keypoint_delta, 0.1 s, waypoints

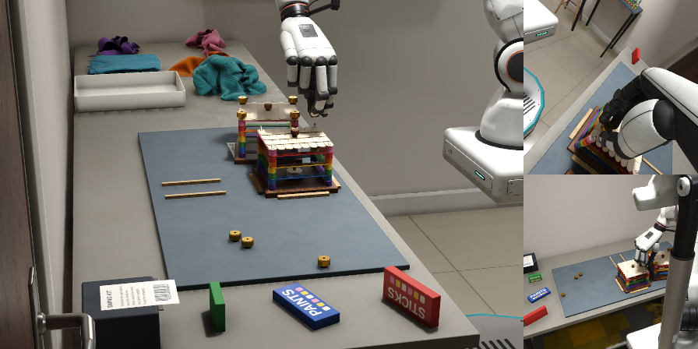R 119 544 1843, -1 100 -2, 33 -1 -94, 11, tips 20 50 176, 34 81 178, 9 83 178, -14 58 81, -31 58 74. Base. Camera 711, 0 36 93, 100 0 0

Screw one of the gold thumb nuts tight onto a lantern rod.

R494501509505501493499501514t503518495i498489496m500494497r500502498l500500499 B500500500
